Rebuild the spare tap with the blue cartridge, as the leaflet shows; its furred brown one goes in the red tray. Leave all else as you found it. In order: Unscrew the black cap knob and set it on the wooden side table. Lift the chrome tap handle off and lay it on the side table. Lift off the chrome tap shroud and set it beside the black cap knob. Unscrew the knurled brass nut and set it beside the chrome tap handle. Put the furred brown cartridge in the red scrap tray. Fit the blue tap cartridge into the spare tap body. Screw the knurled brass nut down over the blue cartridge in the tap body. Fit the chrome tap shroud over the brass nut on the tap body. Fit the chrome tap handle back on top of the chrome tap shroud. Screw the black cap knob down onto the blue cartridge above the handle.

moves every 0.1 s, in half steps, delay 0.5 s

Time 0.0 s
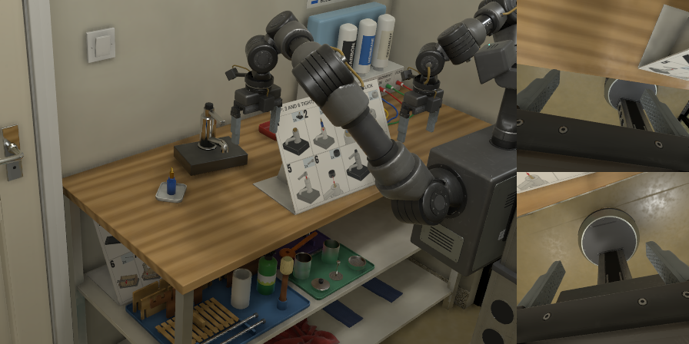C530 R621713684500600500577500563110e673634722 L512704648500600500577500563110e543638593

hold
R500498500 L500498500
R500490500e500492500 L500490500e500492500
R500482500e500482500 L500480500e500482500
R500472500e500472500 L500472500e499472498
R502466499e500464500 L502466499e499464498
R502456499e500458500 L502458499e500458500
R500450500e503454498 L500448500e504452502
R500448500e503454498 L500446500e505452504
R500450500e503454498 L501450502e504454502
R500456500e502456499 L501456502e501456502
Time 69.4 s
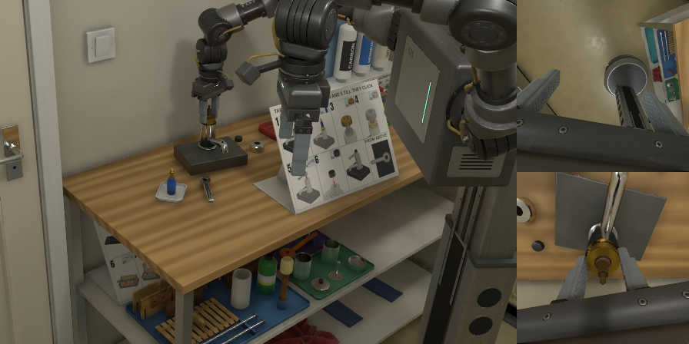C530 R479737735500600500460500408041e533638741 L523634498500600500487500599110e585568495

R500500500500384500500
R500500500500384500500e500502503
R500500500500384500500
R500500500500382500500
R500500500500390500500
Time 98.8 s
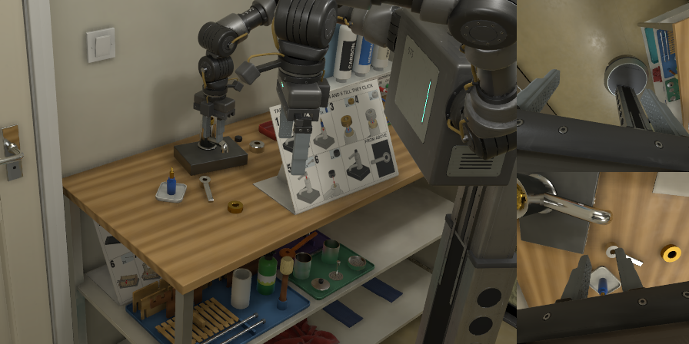C530 R480737699500600500584500446033e523641728 L523634498500600500487500599110e585568495

R471514478
R489504494
hold
hold
hold
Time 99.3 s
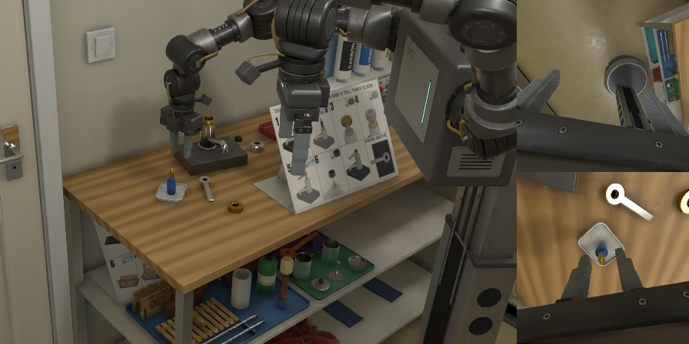C530 R460740681500600500584500446033e511646700 L523634498500600500487500599110e585568495

hold
R499518499
R500534497
R501540499
R499534499
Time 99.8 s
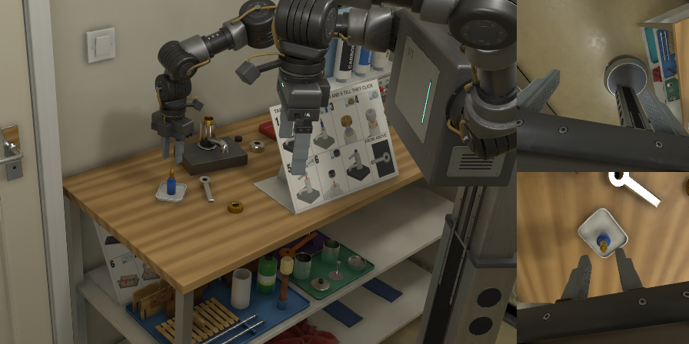C530 R458742679500600500584500446033e511647698 L523634498500600500487500599110e585568495

R500530500
R501526499
R501520499
R501516499
R500510500
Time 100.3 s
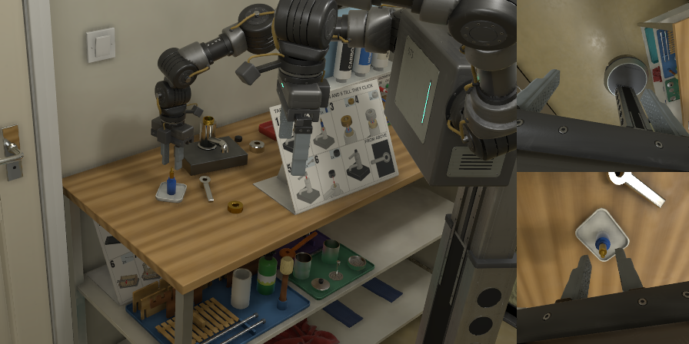C530 R458748679500600500584500446033e511652695 L523634498500600500487500599110e585568495

R499506501
hold
hold
hold
R500500500500500500466
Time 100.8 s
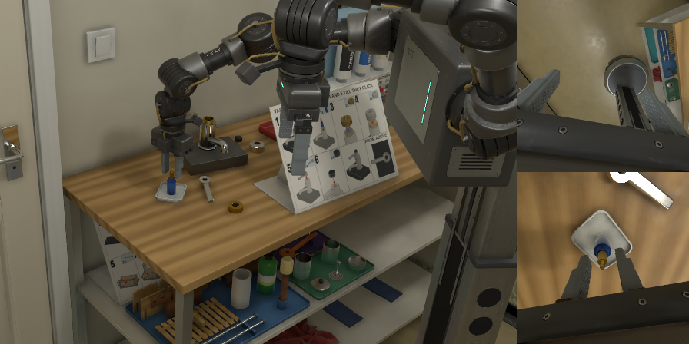C530 R458754678500600500584500446033e511656693 L523634498500600500487500599110e585568495

hold
hold
hold
hold
hold
hold
